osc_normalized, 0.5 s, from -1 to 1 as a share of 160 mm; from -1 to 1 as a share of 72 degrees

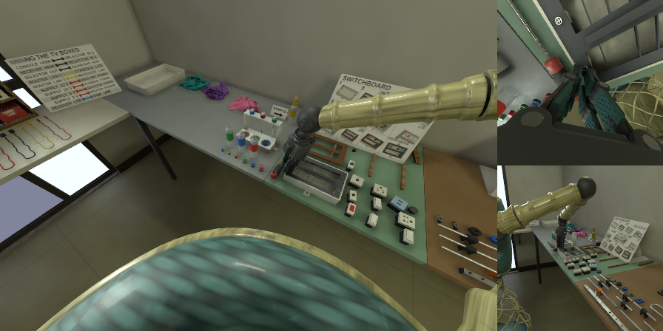R 589 4 59, -8 12 -99, -86 -52 1, 8. Base. Camera 122 24 602, 60 20 -77, 31 -95 0

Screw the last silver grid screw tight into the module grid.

[0.100, 0.000, -0.001, -0.005, 0.004, -0.715, 1.00, 0.000, 0.000, 0.000]
